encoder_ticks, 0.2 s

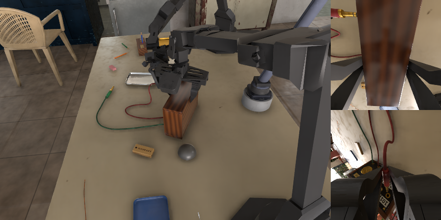R joints 46 26 93 53 44 -156, 347 -8 77, -11 69 -72, -25 -72 -65, 8. L joints 61 17 91 1 71 131, 270 92 101, 0 -2 -100, -95 33 -1, 58. Camera 266 628 545, 8 -73 -68, -100 -6 -5
2572,2345,3111,2652,2549,270,8,2739,2238,3087,2054,2855,3544,58

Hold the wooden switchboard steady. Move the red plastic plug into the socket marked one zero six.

2572,2376,3077,2650,2555,271,0,2739,2238,3087,2054,2855,3544,48
